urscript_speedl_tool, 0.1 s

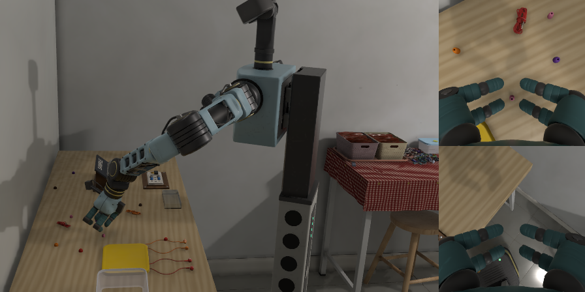R -75 682 2271, -32 91 28, 66 0 75, 21, tips 19 -19 109, 19 18 109, -19 18 109, -19 -18 109. L -336 738 1528, -39 91 13, 33 0 95, 20, tips 19 18 109, 19 -18 109, -19 -19 110, -19 19 109. Base. Camera 765, 2 29 96, 100 -6 0

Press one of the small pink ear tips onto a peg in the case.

speedl(in_tool([0.000, 0.000, 0.000, 0.00, 0.00, 0.00]), a=5) # right
rq_move(207) # right
set_thumb([0.000, 0.000, 0.000]) # right
set_index([0.000, 0.000, 0.000]) # right
set_middle([0.000, 0.000, 0.000]) # right
set_ring([0.000, 0.000, 0.000]) # right
speedl(in_tool([0.000, 0.000, 0.000, 0.00, 0.00, 0.00]), a=5) # left
rq_move(209) # left
set_thumb([0.000, 0.000, 0.000]) # left
set_index([0.000, 0.000, 0.000]) # left
set_middle([0.000, 0.000, 0.000]) # left
set_ring([0.000, 0.000, 0.000]) # left
set_base([0.000, 0.000, 0.00])
